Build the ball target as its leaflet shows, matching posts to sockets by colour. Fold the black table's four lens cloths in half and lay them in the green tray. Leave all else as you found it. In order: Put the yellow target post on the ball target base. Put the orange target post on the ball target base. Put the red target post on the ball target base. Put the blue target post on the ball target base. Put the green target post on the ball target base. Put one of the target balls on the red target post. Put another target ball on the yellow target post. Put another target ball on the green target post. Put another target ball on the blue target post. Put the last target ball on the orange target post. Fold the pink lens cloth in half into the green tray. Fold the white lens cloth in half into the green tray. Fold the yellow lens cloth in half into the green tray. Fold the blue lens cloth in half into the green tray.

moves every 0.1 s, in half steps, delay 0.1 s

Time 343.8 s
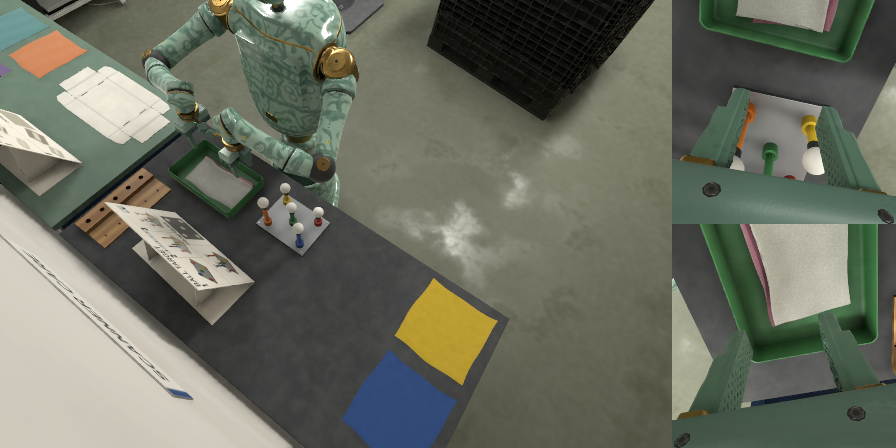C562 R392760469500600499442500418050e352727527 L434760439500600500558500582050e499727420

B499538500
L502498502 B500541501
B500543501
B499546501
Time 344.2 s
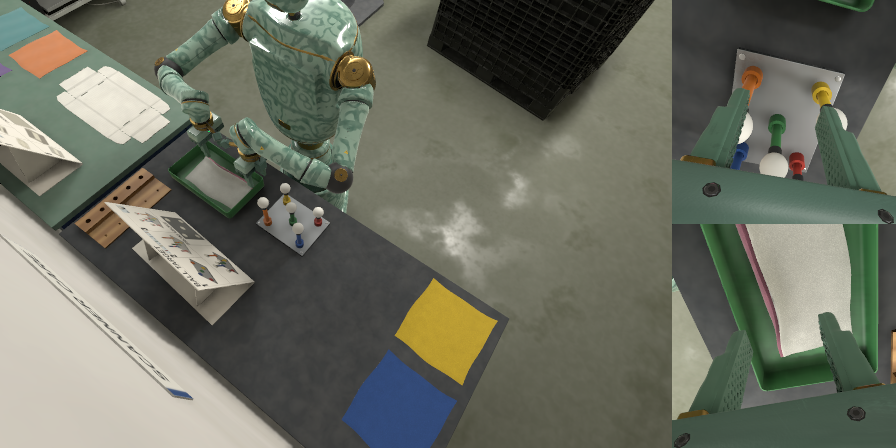C562 R405760459500600499442500418050e365727518 L448760429500600500558500582050e512727411

B499549501
B499552501
B499554501
B499556501
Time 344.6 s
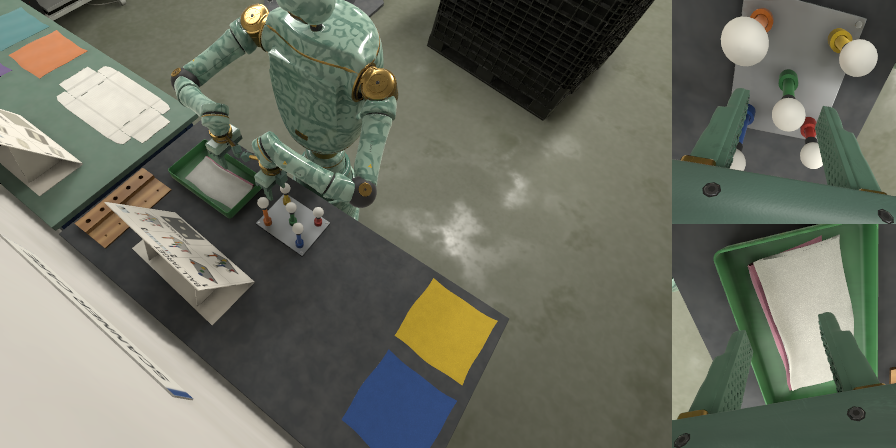C562 R423760447500600500443500418050e381727506 L465760417500600500558500582050e529727399

B499558501
B499559501
B499561501
B499563501
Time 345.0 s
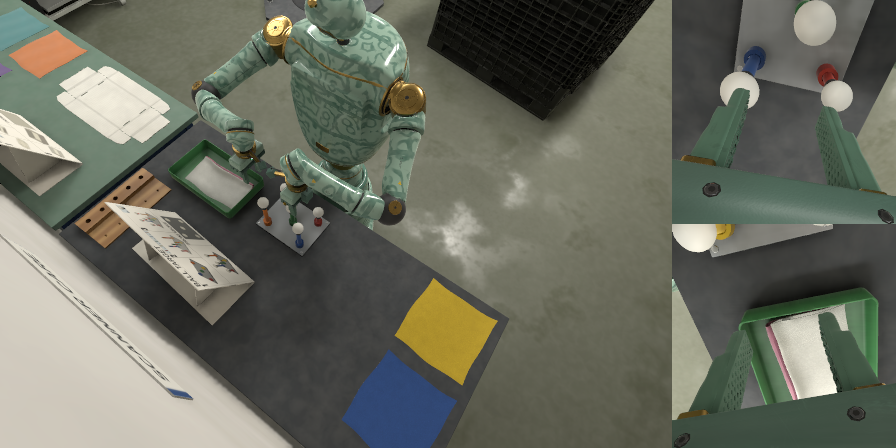C562 R443760432500600500443500418050e401727492 L485760403500600500557500582050e549727385

B499564500
B499564501
B499565501
B499566501
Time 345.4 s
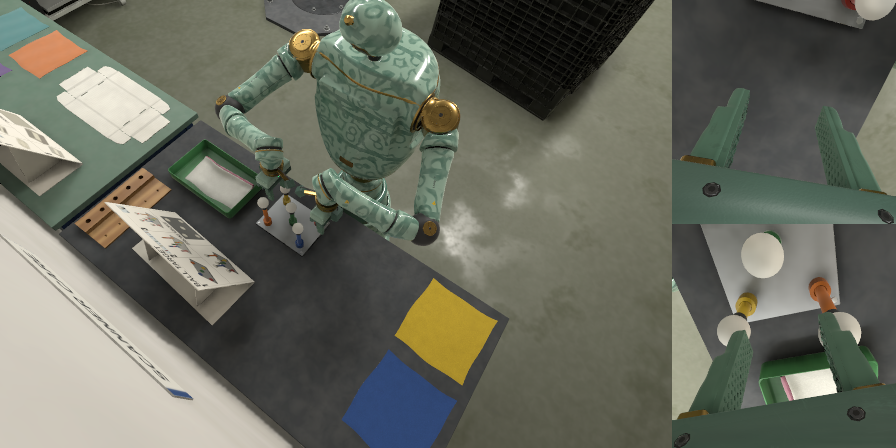C562 R465760417500600500443500418050e423727476 L507760387500600500557500582050e571727370

B499567501
B499567501
B499567501
B499567501
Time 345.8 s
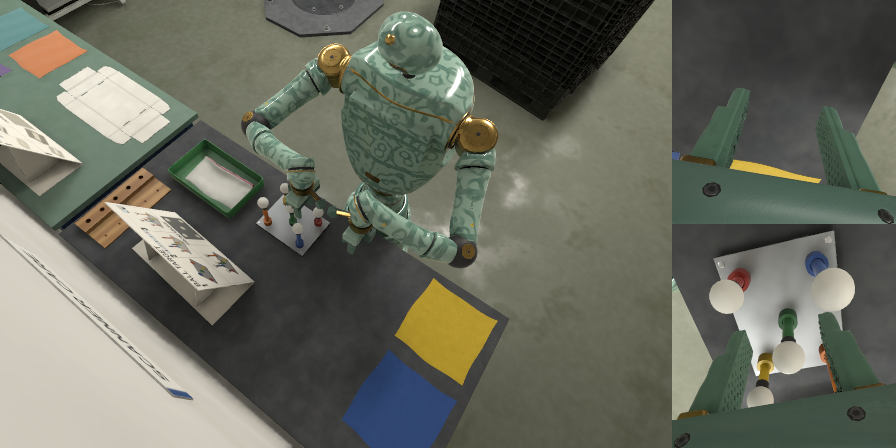C562 R491760398500600500443500418050e452727455 L534760369500600500557500582050e600727350

B499566501
B499565501
B499565501
B499564501
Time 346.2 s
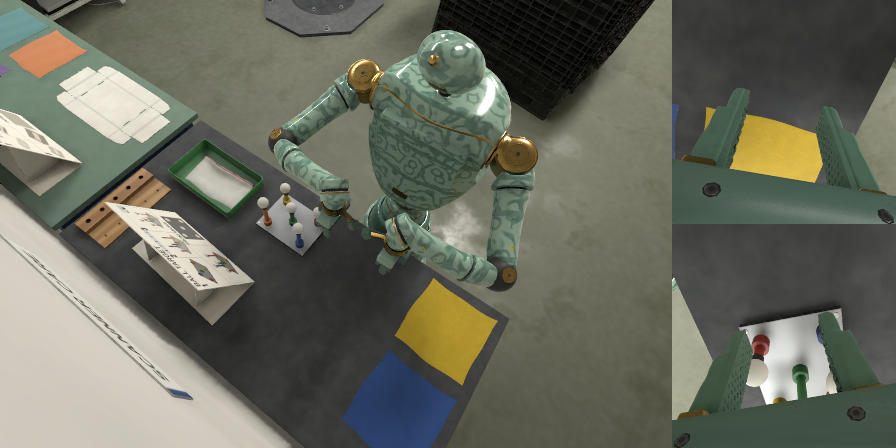C562 R514760382500600500443500418050e474727439 L556760353500600500557500582050e623727334

B499562501
B499561501
B499560501
B499558501
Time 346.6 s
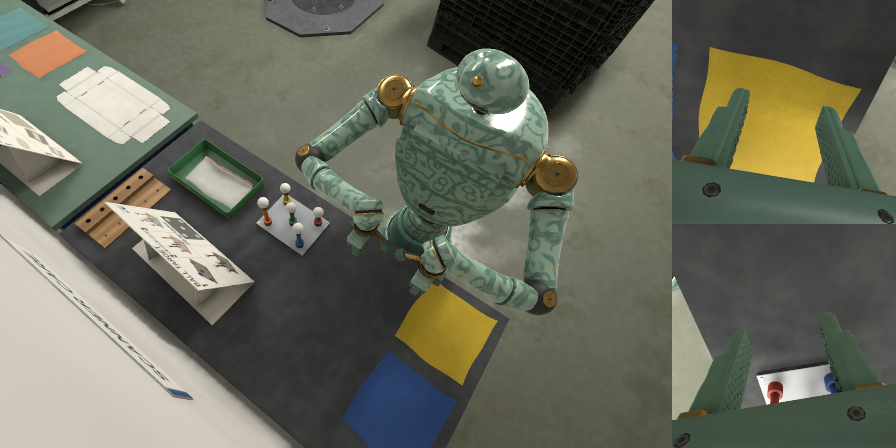C562 R535760367500600500444500417050e496727424 L578760338500600500556500583050e644727320

B500555501
B500553501
B499551501
B499549501
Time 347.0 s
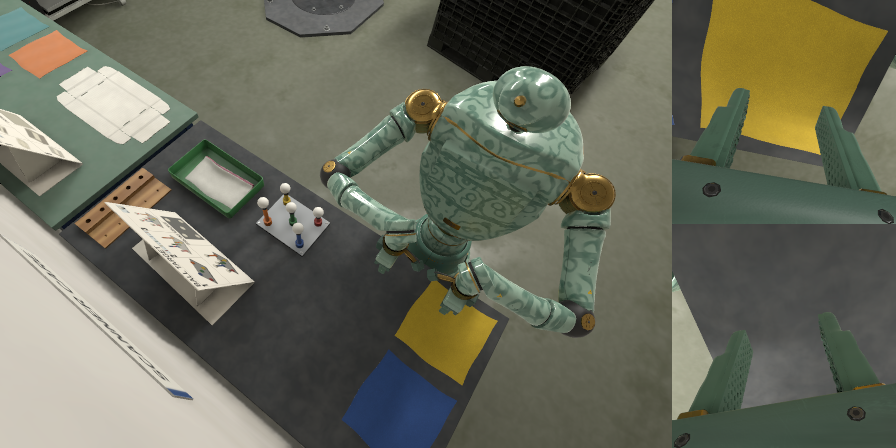C562 R554761354500600500444500417050e514727411 L597761325500600500556500583050e663727307

B499546501
B499544501
B499541500
B500537500
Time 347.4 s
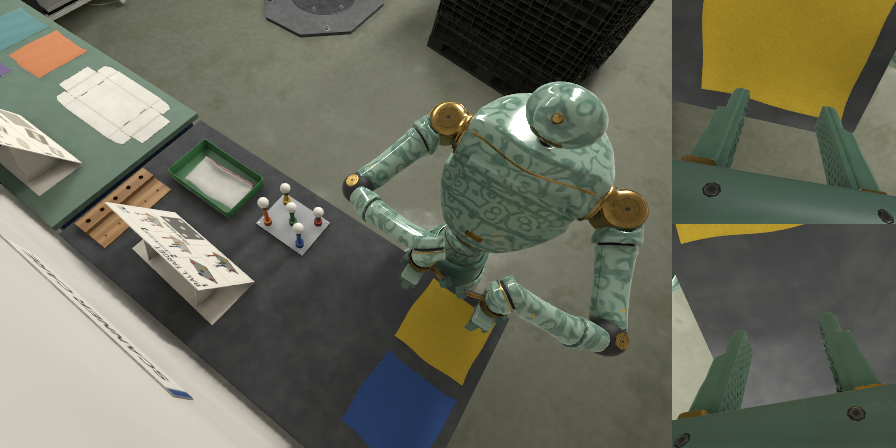C562 R568760345500600500444500417050e526727403 L611760316500600500556500583050e676727299

B500534501
B500531501
B499528500
B499525500
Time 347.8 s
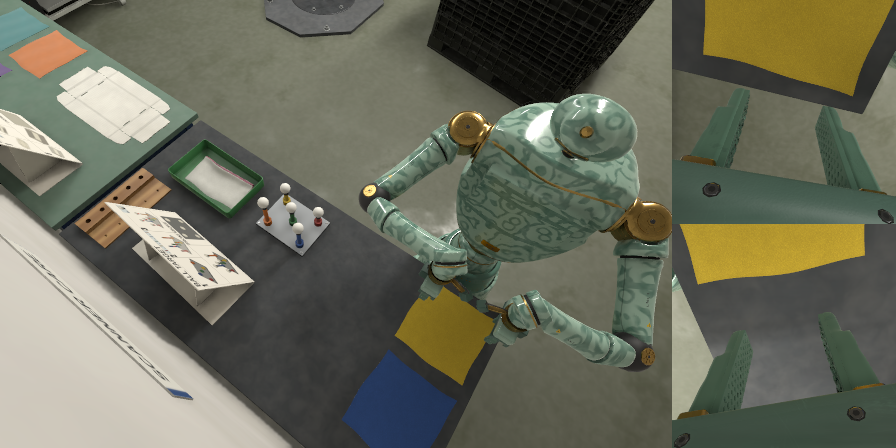C562 R580760337500600500444500417050e538727394 L623760307500600500556500583050e688727291

B500521500
B500517500
B500514501
B500511501
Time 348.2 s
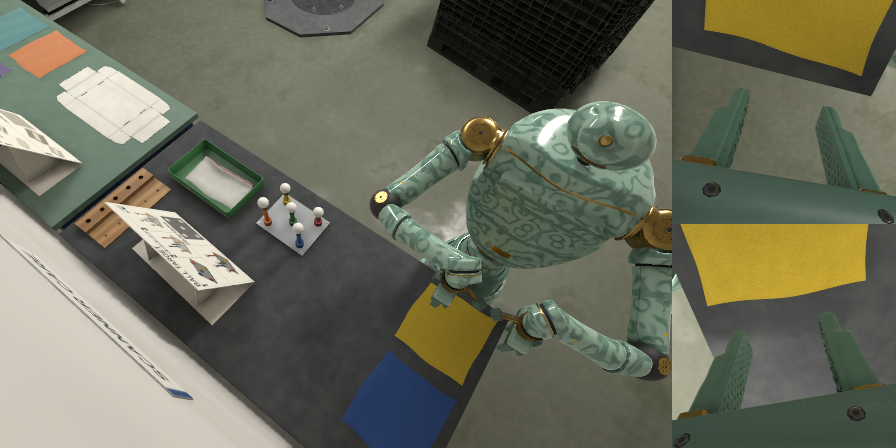C562 R587761332500600500444500417050e546727389 L629761303500600500556500583050e695727285

B500507500
hold
hold
hold
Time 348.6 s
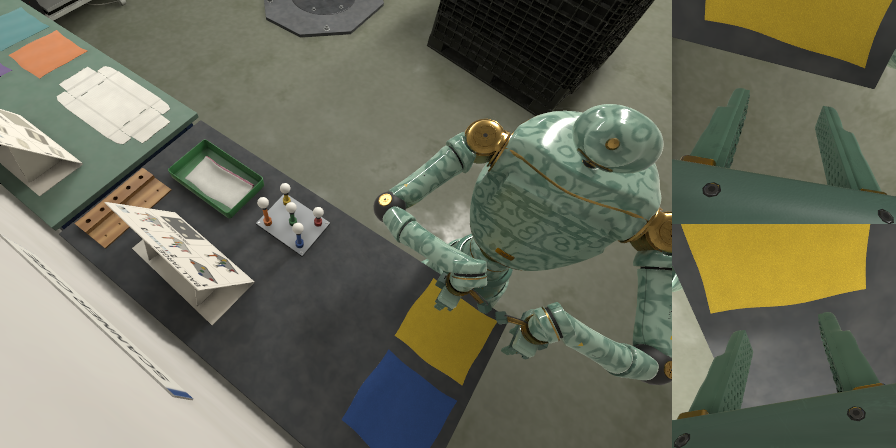C562 R589760330500600500444500417050e549727387 L632760301500600500556500583050e698727284

hold
hold
R497522504 L497522504
R493546507 L491548506
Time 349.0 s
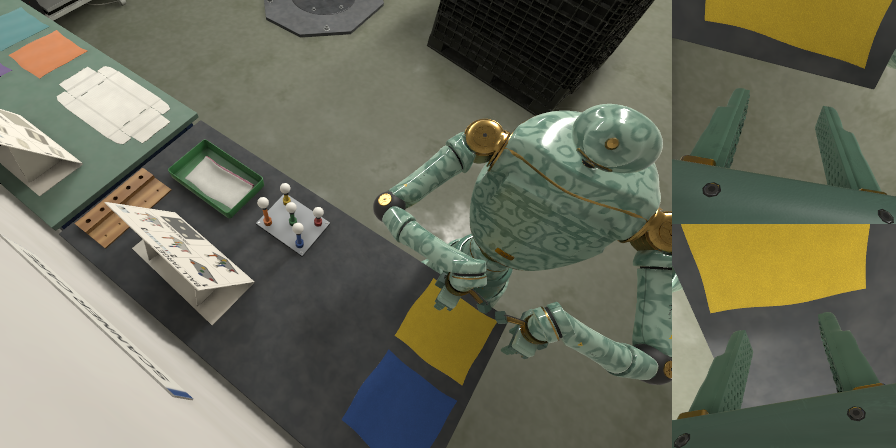C562 R589761330500600499444500417050e548727387 L632761301500600500556500583050e698727284

R490570508500502500500 L486572508500502500500
R488582510e524572535 L486584508e496578546
R486590512500502500500e531576540 L486592510500502500500e496586556
R488590512500502500500e535572541 L484594511500502502500
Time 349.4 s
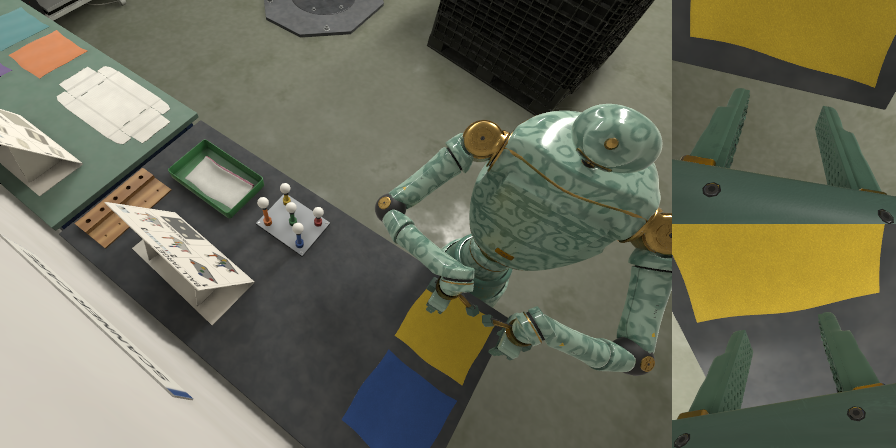C562 R586779332500600500443500418050e553742395 L628779303501600500557499582050e697743293

R488590510500504500500 L484594509500504502500
R490590508 L488594508
R493584507 L491586505
R495576503498500502500 L495576503
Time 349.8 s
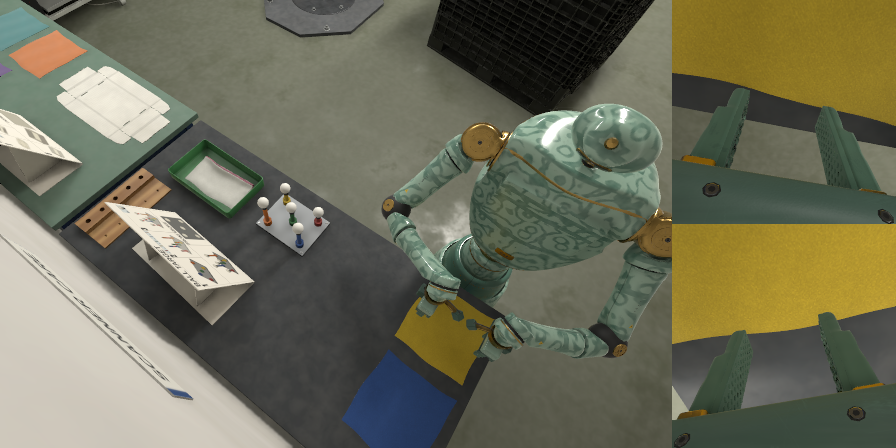C562 R583795334501600501442501419050e559751400 L626796305500600501558499581050e697754302

R500558502 L498560502
R502542500 L500544500
R500522500 L500522500
hold
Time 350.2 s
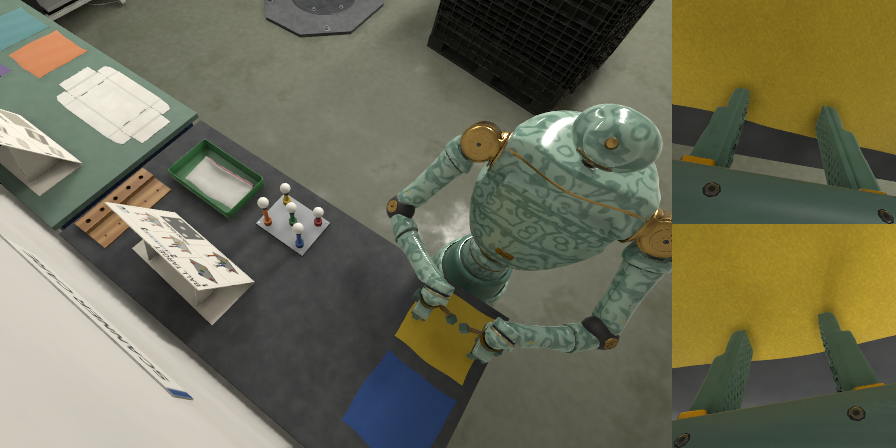C562 R583807334500600500442500419050e564757404 L626808305500600501558499581050e697759309

L500500502
hold
hold
R502502500 L500500500
R502504500 L500504500
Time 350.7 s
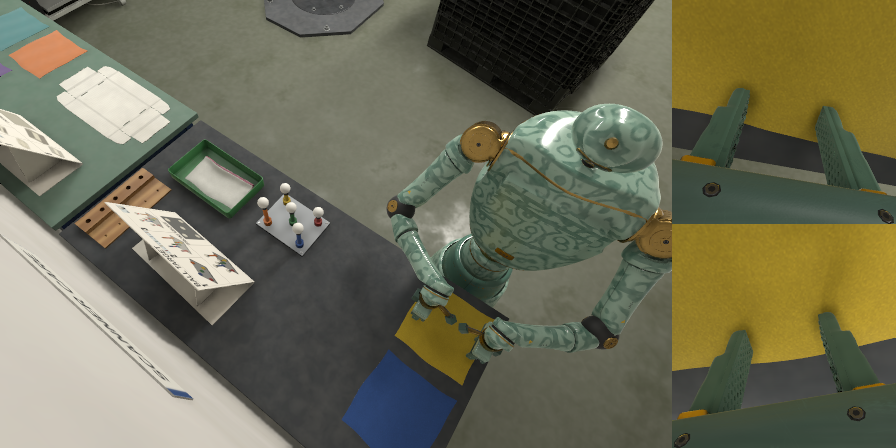C562 R583807334500600500442500419050e564757404 L625808305500600500558500581050e697759309

R500506500 L500506500
R500506500 L500506500
R500506500 L500504500
R500506502500500500497 L500506500500500500497
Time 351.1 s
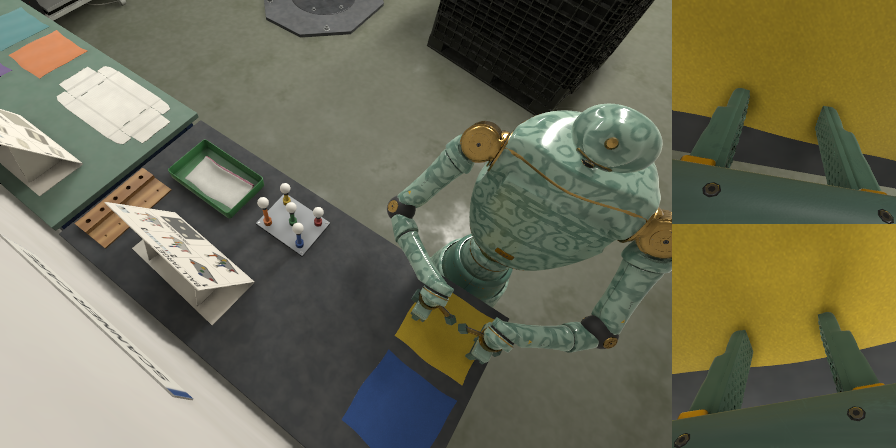C562 R583808334500600500442500419050e565757404 L625809305500600500558500581050e697759309

L500506500500500500496
hold
hold
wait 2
L500504500498500500503
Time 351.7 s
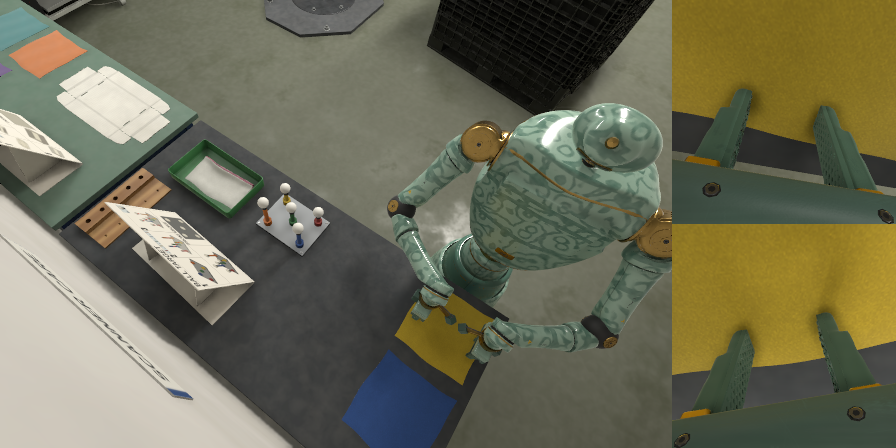C562 R583808334500600499442499419048e564757404 L625809305500600501558499581047e697759309

hold
R500506502502500500496 L500504500500500502493
hold
hold
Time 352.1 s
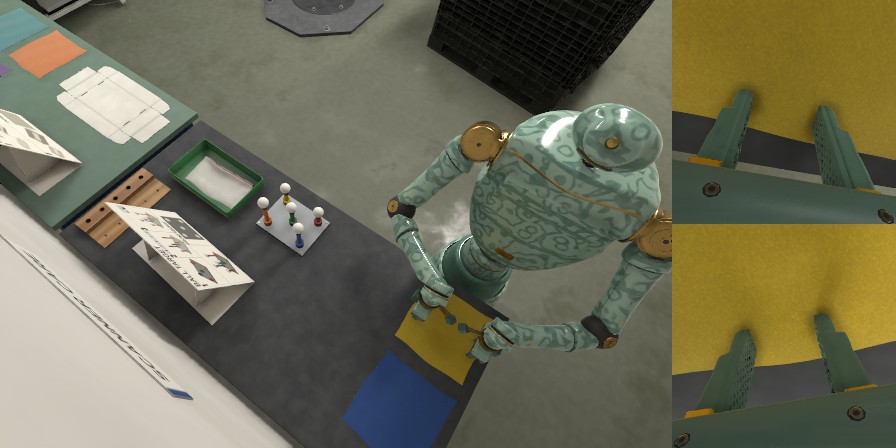C562 R583808334499600500442499419045e565757404 L625809305500600500558500581043e697759309

R502504502500500498500 L500506498
R502506502500500498493 L500506498500500500494
L500504498
hold
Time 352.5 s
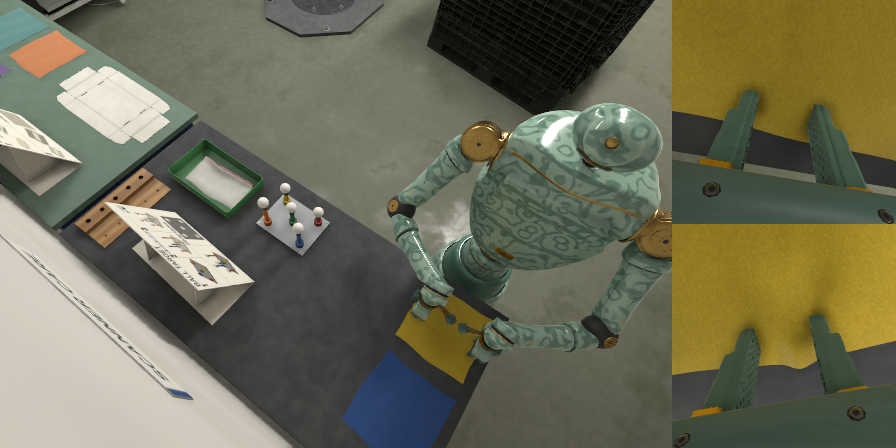C562 R583808334500600500442499419038e564757404 L625809305500600501559499581037e697759309

hold
R500506500502500500494 L500504498498500500494
hold
L500506500
R502504502
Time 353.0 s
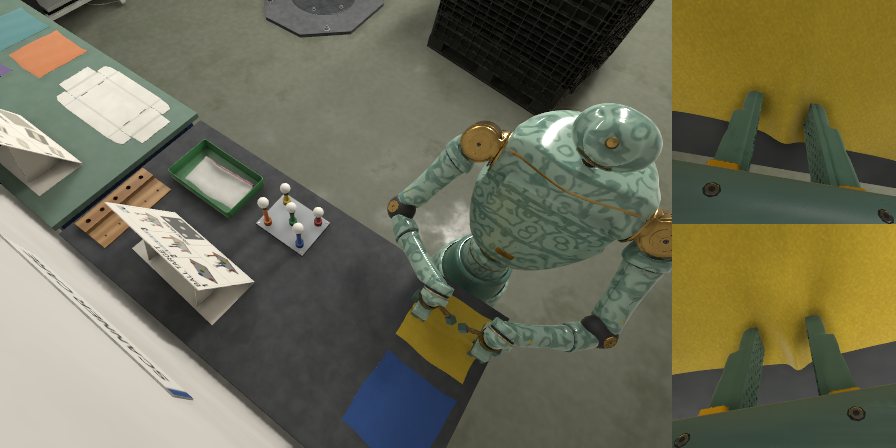C562 R583808334499600500442500419032e565757404 L625809305500600500559500581032e697759309

R502504502500500498494 L500504498500500500494
hold
R500506502
hold
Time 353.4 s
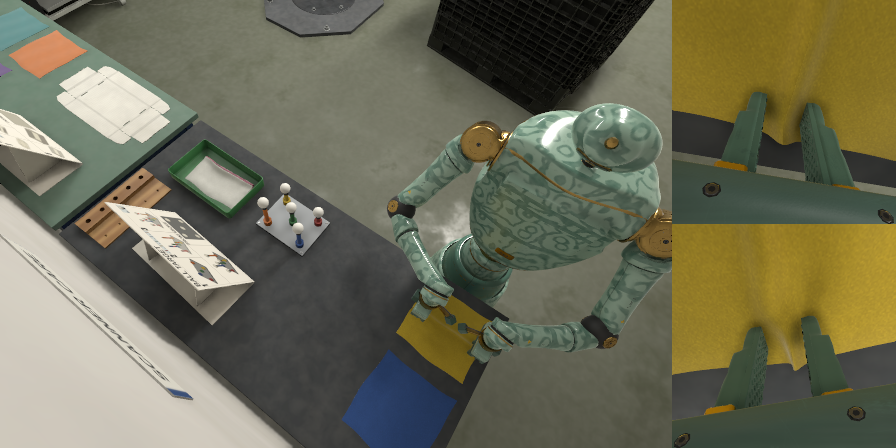C562 R583808334500600500442500419027e564757404 L625809305500600500559500581026e697759309

R500506502500500500494 L500506498500500500494
hold
R502506502
L500504500
R502506502502500500494 L500504500500500500494
